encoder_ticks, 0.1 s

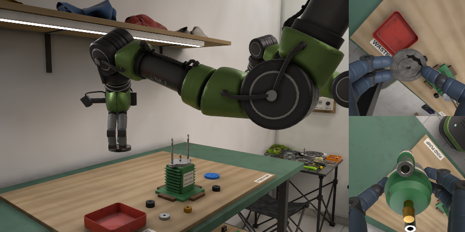R joints 13 18 102 -18 -84 -155, 592 -371 250, 0 0 -100, -75 66 0, 49, tips 0 -33 145, 12 33 146, -12 33 146. L joints 9 20 90 34 -83 130, 631 246 199, 3 -3 -100, 71 -70 4, 39, tips 0 29 130, 12 -28 131, -12 -28 131. Torso joints 760. Base. Camera 60 715 366, 64 -76 -12, -76 -65 0
2193,2251,3209,1843,1098,281,49,0,-33,145,12,33,146,-12,33,146,2155,2274,3069,2430,1105,3523,39,0,29,130,12,-28,131,-12,-28,131,760,0,0,2048

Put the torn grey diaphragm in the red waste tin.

2193,2252,3210,1842,1097,281,34,0,-12,139,12,15,141,-12,16,142,2163,2258,2969,2445,1196,3449,24,0,21,127,12,-22,129,-12,-22,129,760,0,0,2048
